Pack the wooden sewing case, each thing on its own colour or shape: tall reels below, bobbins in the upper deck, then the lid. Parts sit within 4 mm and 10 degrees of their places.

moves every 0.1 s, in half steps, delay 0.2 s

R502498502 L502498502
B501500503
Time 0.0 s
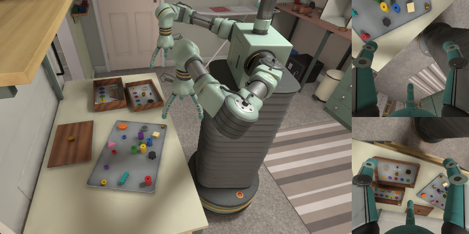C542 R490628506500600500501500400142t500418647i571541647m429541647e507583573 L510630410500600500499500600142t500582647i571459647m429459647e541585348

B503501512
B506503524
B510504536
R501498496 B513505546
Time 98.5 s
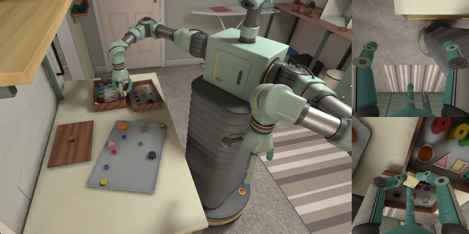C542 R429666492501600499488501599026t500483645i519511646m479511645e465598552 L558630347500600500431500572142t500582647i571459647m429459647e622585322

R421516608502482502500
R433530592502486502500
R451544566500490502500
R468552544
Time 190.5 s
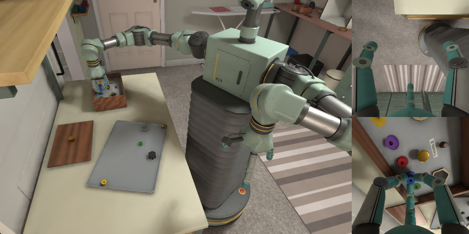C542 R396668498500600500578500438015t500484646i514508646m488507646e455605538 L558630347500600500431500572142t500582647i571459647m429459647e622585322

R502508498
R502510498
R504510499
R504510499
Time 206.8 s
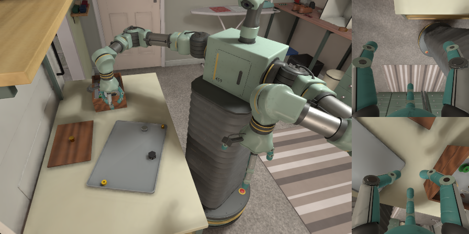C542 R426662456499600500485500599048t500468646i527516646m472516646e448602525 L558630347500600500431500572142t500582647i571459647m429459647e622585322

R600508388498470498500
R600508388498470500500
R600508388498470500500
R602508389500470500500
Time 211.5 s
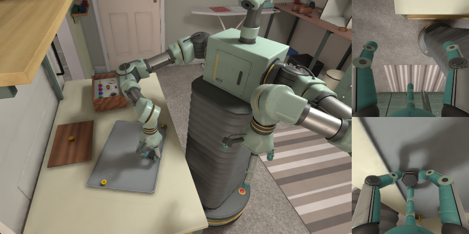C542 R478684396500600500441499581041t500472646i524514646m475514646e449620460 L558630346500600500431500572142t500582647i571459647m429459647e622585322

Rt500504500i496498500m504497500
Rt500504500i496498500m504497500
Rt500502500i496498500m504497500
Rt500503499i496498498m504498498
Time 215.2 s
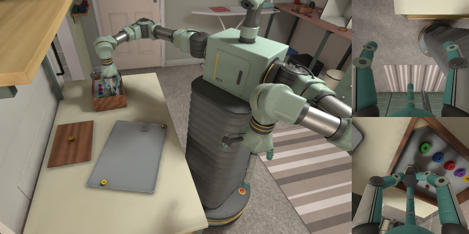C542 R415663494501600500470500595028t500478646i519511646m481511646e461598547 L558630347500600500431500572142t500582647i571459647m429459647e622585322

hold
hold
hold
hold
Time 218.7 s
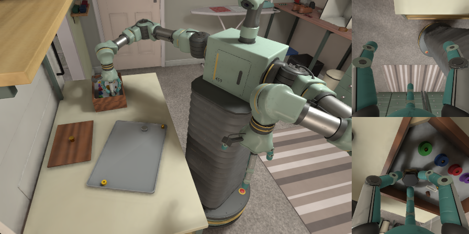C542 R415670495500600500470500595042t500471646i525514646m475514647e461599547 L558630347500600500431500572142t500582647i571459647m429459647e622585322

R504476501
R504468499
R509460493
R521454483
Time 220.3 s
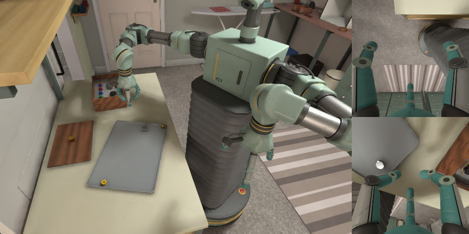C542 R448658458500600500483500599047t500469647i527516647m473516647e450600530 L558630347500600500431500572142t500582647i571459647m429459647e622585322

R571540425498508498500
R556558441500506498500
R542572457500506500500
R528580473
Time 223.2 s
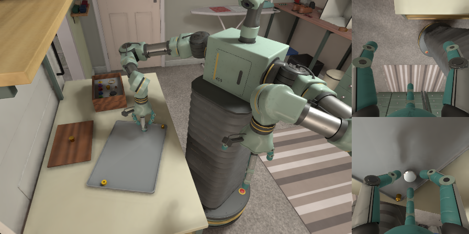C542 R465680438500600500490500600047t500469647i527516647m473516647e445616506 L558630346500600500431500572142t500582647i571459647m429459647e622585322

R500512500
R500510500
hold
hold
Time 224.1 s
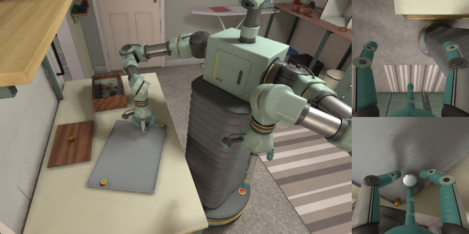C542 R465684438500600500490500600047t500469647i527516647m473516647e445618506 L558630346500600500431500572142t500582647i571459647m429459647e622585322

Rt500505500i495498500m505497500
Rt500505500i495498500m505497500
Rt500505500i496497500m505497500
R502498502t500500499i496497500m500500499
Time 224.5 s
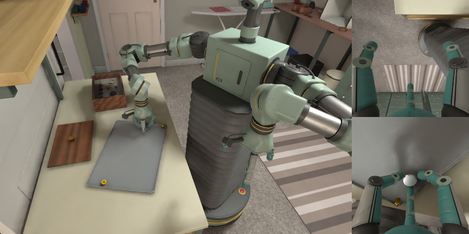C542 R465684438500600500490500600033t500476647i522513647m479512647e445618506 L558630346500600500431500572142t500582647i571459647m429459647e622585322

Rt500502499i498499499m503498499
Rt500508497i492496496m509494496
Rt500512496i489494494m514492494
R502492502m513492494
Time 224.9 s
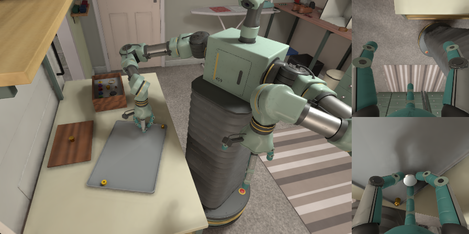C542 R465684438500600500490500600030t500476647i519511647m480512647e445618506 L558630346500600500431500572142t500582647i571459647m429459647e622585322

R502480502
R502458502
R499430506
R494408513
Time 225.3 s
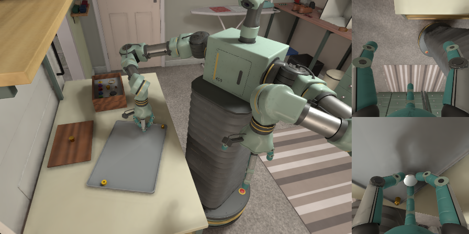C542 R465683439500600500491500600028t500478647i518511646m481511647e445617506 L558630346500600500431500572142t500582647i571459647m429459647e622585322

R484402526500502500500t500511495i488493494m514491493
R477408539t500513495i486492493m516490492
R466420556t500514494i485491492m517489491
R454436573502504500500
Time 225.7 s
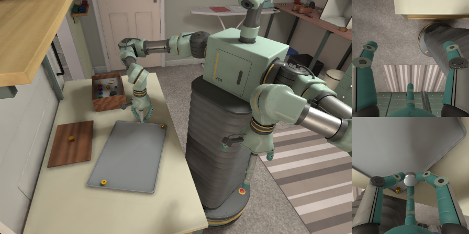C542 R463669441500600500491500600028t500478646i518511646m481511647e444611508 L558630346500600500431500572142t500582647i571459647m429459647e622585322

R441454593
R431470606500504500500
R426482617500506500500
R423488623500506500500
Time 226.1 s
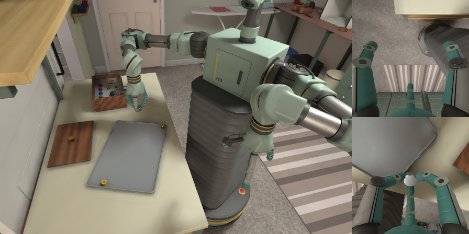C542 R455660452500600500493500600027t500479646i518511646m481511647e446603520 L558630346500600500431500572142t500582647i571459647m429459647e622585322

R420492627500506502500
R420494629500506502500
R418494628502506502500
R418494626502506500500
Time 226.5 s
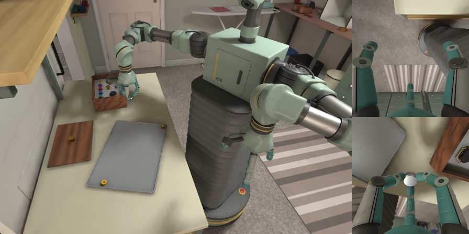C542 R443658472500600500496500600027t500479646i518511646m481511647e455599539 L558630347500600500431500572142t500582647i571459647m429459647e622585322

R420494627502506500500
R420494627500506500500
R420494629500506502500
R418494628500506502500
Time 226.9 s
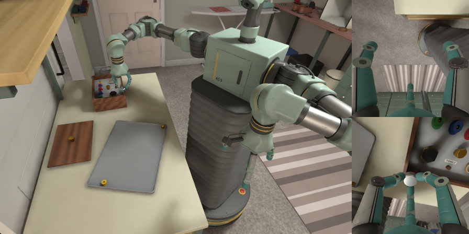C542 R429658492501600500499500600027t500479646i518511646m481511647e464596551 L558630347500600500431500572142t500582647i571459647m429459647e622585322

R420496629502506502500
R423500623
R428510615502504502500
R438522599
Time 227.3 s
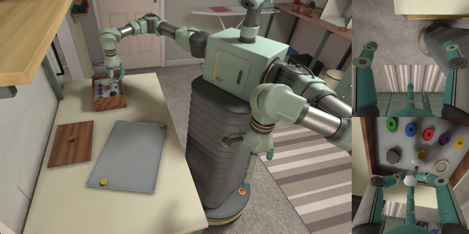C542 R416658512500600500503500600027t500479646i518511646m481511647e470594557 L558630347500600500431500572142t500582647i571459647m429459647e622585322

R454534574
R471538549m517488490
R486532526
R494522511
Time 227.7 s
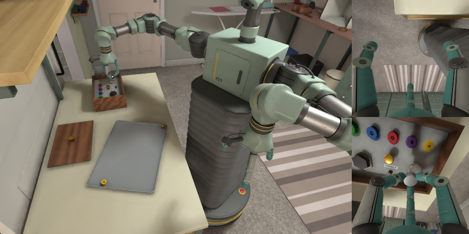C542 R406662527500600500504500600027t500479646i518511646m481511647e470594557 L558630347500600500431500572142t500582647i571459647m429459647e622585322

hold
hold
hold
R504498501
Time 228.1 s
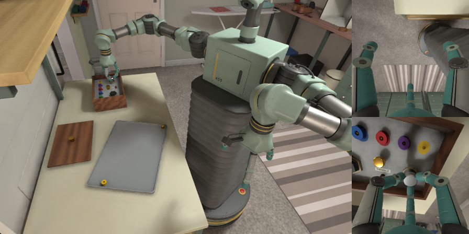C542 R405666529500600500504500600027t500478646i518511646m482511646e469595556 L558630347500600500431500572142t500582647i571459647m429459647e622585322

hold
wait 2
R502500500
R502506500
R502510500
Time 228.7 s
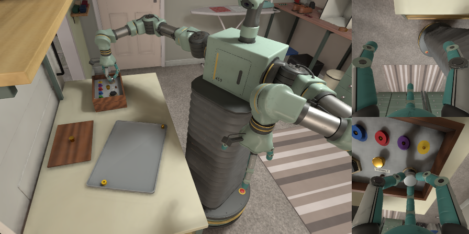C542 R405667530500600500504500600027t500478646i518511646m482511646e469595556 L558630347500600500431500572142t500582647i571459647m429459647e622585322

R502510498
R502510498
R502508500
R504504501
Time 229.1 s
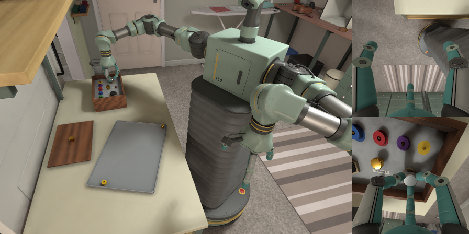C542 R404668530500600500504500600027t500478646i518511646m482511646e469595556 L558630347500600500431500572142t500582647i571459647m429459647e622585322

hold
hold
hold
hold
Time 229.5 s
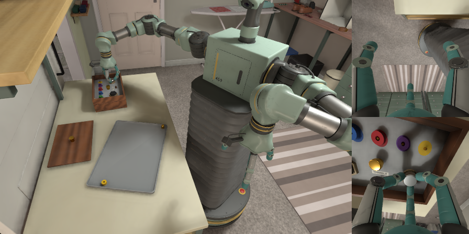C542 R405670529500600500504500600027t500478646i518511646m481511646e469596556 L558630347500600500431500572142t500582647i571459647m429459647e622585322

R502496500
hold
R504496499
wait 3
Rt500508497i491494496m510493495
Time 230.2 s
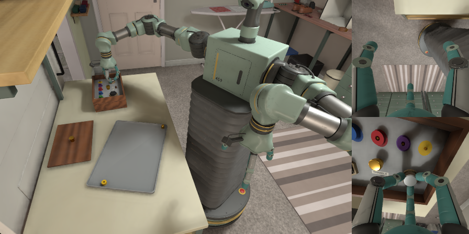C542 R405670529500600500504500600027t500478646i518511646m481511646e469596556 L558630347500600500431500572142t500582647i571459647m429459647e622585322

Rt500501499i498499499m502499499
Rt500499500i501501500m499501500
Rt500498500i502501500m498501500
Rt500497500i503502500m497501500
Rt500497500i503502500m497501500
Ri502501500m497502500
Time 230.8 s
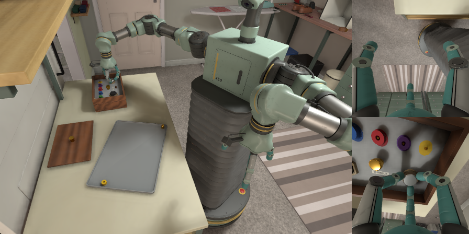C542 R405670529500600500504500600032t500476647i520512646m479512647e469596556 L558630347500600500431500572142t500582647i571459647m429459647e622585322

R502496500t500498500i502501500
Rt500495500i504502501m496503500
R502494500
R502490500i503501500
R504484501i502501500
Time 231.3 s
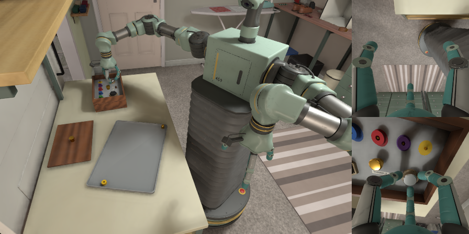C542 R405670529500600500504500600041t500471647i524514646m475514647e469596556 L558630347500600500431500572142t500582647i571459647m429459647e622585322

R504476501
R504468501
R502458500
R502446500e500502502
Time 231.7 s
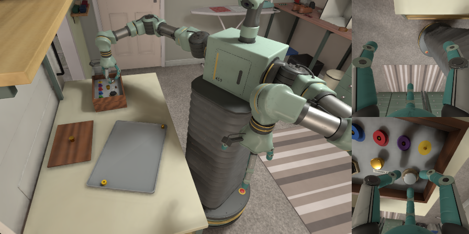C542 R405668529500600500504500600047t500469647i527516647m473516647e469595556 L558630347500600500431500572142t500582647i571459647m429459647e622585322

R502444500e500502502
R504452501e500502502
R504466499e498500500
Re496500497
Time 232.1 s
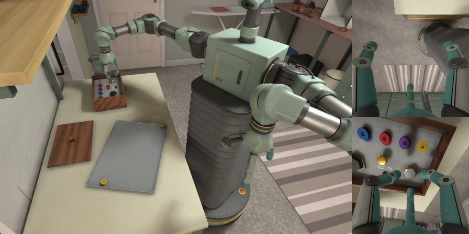C542 R405661530499600500504500600047t500468647i527516647m473516647e470595557 L558630347500600500431500572142t500582647i571459647m429459647e622585322

hold
hold
R502496500
hold
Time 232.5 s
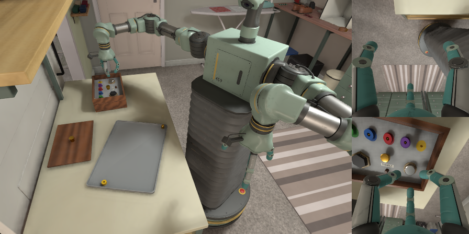C542 R405658529500600500504500600047t500468647i527516647m473516647e470595557 L558630347500600500431500572142t500582647i571459647m429459647e622585322

hold
B497500500
B486498500
B472497500
R509494509498502500500 B462496500
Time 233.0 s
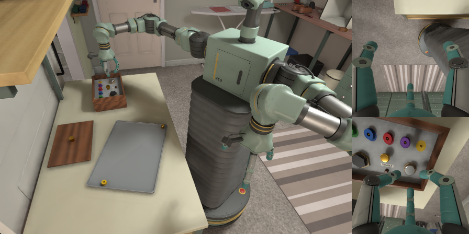C542 R405658530500600501504499600047t500468647i527516647m473516647e470595557 L558630347500600500431500572142t500582647i571459647m429459647e623585322

B462496500
B473496500
B489498500
R487504480
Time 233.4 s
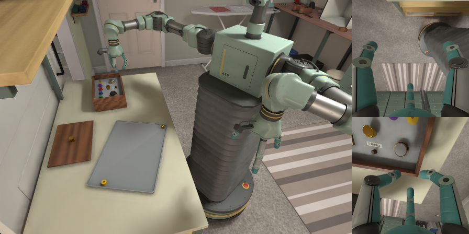C542 R416657543499600499505501600047t500468647i527516647m473516647e480595569 L570629361500600499431500572142t500582647i571459647m429459647e632585333

hold
hold
hold
hold
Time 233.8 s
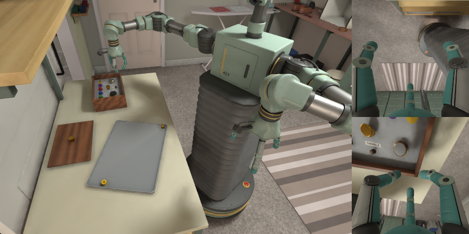C542 R414658541501600500504500600047t500468647i527516647m473516647e480595569 L567631358501600501431500572142t500582647i571459647m429459647e633585335

hold
hold
hold
hold
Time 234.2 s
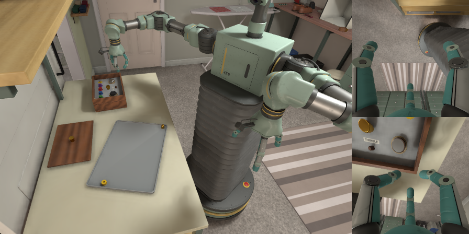C542 R416657544500600500505500600047t500468647i527516647m473516647e481595570 L569630361500600500431500572142t500582647i571459647m429459647e633585335

hold
hold
hold
R506486499
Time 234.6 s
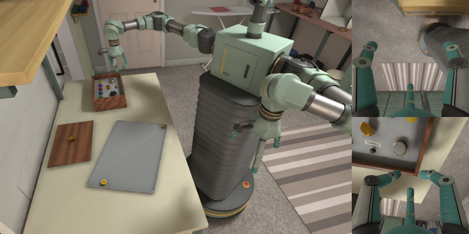C542 R415658542500600500505500600047t500468647i527516647m473516647e481595570 L568630360500600500431500572142t500582647i571459647m429459647e633585335

R507478493t500505500i496498500m504497500
R520476474t500509500i493496500m507496500
R535480452t500505499i494496498m506496498
R558492425t500503500i497498500m503498500
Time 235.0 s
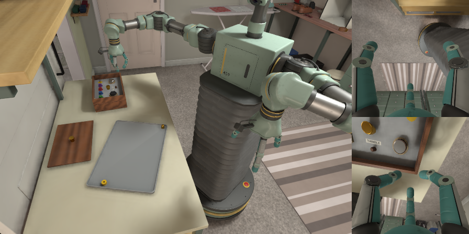C542 R416656542500600500505500600042t500471647i525515647m475515647e481595570 L569630360500600500431500572142t500582647i571459647m429459647e633585335

R576502403t500502499i498499499m503498499
R586512388500502500500t500507498i492496497m508495497
R590516383t500501500i499500500m501500500
R593520379t500504499i495497498m505497498
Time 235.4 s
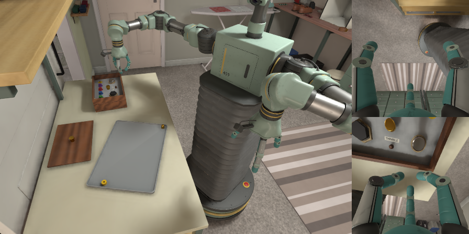C542 R424655530500600500505500600030t500477646i520512646m480511646e482594571 L569630360500600500431500572142t500582647i571459647m429459647e633585335

R595520378498502500500t500500501i501500502m499501502
R595522378t500502499i498498499m503498499
R595522380t500499501i502501502m498501502
R595522378498502500500t500503499i497498499m503498499
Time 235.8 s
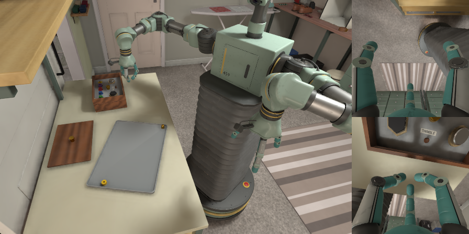C542 R439659511500600500506500600023t500480646i517510645m484510646e480595569 L569630360500600500431500572142t500582647i571459647m429459647e633585335

R593520377t500498501i502501501m498501501
R593520377500504500500t500499501i501501501e433528410
R593522379t500498501
R593520379
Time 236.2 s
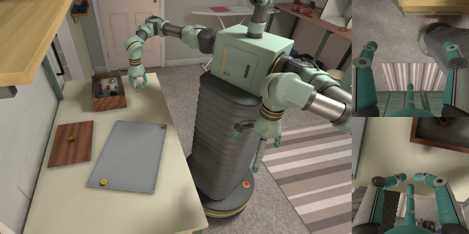C542 R453663491500600500507500600022t500480646i516509646m484509646e472598561 L569630360500600500431500572142t500582647i571459647m429459647e633585335

R593522379
R593522379498502500500
R595522380
R595524382
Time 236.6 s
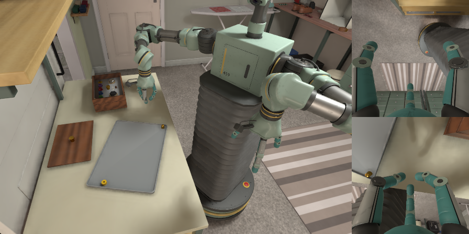C542 R467666472499600500508500600025t500479646i518510647m483510646e462604544 L569630360500600500431500572142t500582647i571459647m429459647e633585335

R590526383500502500500
R580526398
R564526418
R543524447498502500500 L502498502
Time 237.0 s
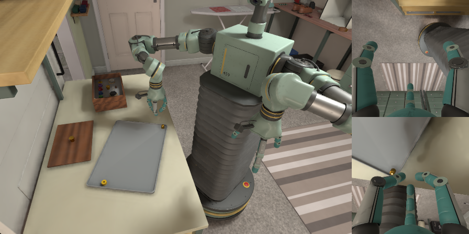C542 R482671452499600500509500600025t500479646i518510647m483510646e455611520 L569630360500600500431500572142t500582647i571459647m429459647e633585335

R524522473
hold
R504506499
hold
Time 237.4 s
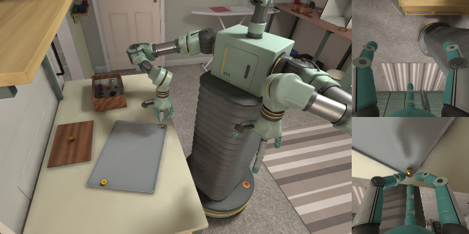C542 R488675443499600500510500600025t500479646i518510647m483510646e454617505 L569630359500600500431500572142t500582647i571459647m429459647e633585335

hold
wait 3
R499498504
hold
hold
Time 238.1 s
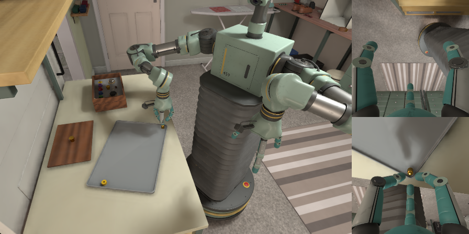C542 R489676443499600500510500600025t500479646i518510647m483510646e454617505 L569630360500600500431500572142t500582647i571459647m429459647e633585335

R500498502
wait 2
R500500502
R500506502
R500510502
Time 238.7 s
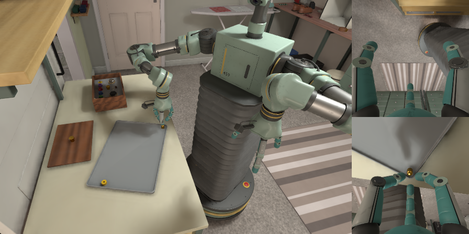C542 R488676443499600500510500600025t500479646i518510647m483510646e454617505 L569630360500600500431500572142t500582647i571459647m429459647e633585335

R500512502
R500512502
R502514502
R502514502
